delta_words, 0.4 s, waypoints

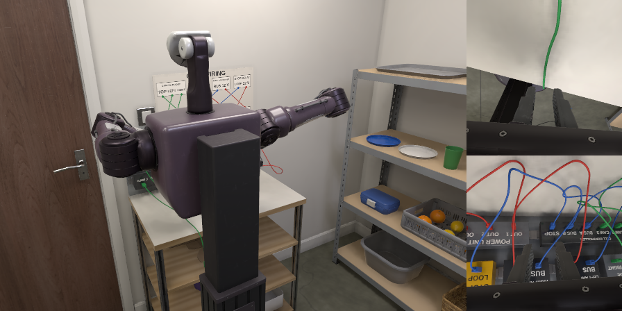R 3 586 1465, -50 64 58, -76 -1 -65, 31. L -189 718 1196, 17 96 -20, 75 1 66, 24. Base. Camera 792, -1 36 93, 100 2 0

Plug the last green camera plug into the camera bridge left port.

R left 2 up 1 L right 11 down 59 near 16 cw 1 B500500500
